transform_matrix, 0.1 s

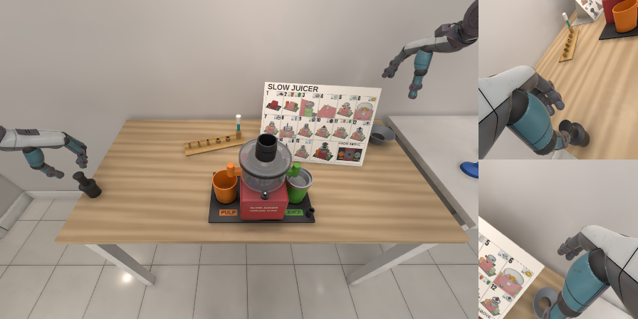R 858 -544 303, -1 1 -100, 100 3 -1, 119, tips 21 -13 152, 34 130 154, 9 131 154. L 609 525 155, -1 0 -100, -76 65 1, 40, tips 21 -28 153, 34 -89 155, 9 -89 154. Base. Head 0 48. Camera 203 0 642, 67 0 -74, 0 -100 0
right matrix: -0.026 1.000 -0.013 0.858 1.000 0.027 0.010 -0.544 0.010 -0.013 -1.000 0.303; gripper: 0.119; thumb: 0.021 -0.013 0.152; index: 0.034 0.130 0.154; middle: 0.009 0.131 0.154
left matrix: -0.647 -0.762 -0.009 0.609 -0.762 0.647 -0.001 0.525 0.006 0.006 -1.000 0.155; gripper: 0.040; thumb: 0.021 -0.028 0.153; index: 0.034 -0.089 0.155; middle: 0.009 -0.089 0.154
base: 0.000 0.000 0.000
head: -0.001 0.837

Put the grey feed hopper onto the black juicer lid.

right matrix: -0.088 0.996 -0.006 0.877 0.996 0.088 0.008 -0.579 0.009 -0.005 -1.000 0.265
left matrix: -0.647 -0.762 -0.009 0.609 -0.762 0.647 -0.002 0.525 0.007 0.006 -1.000 0.155; gripper: 0.041
head: 0.000 0.836
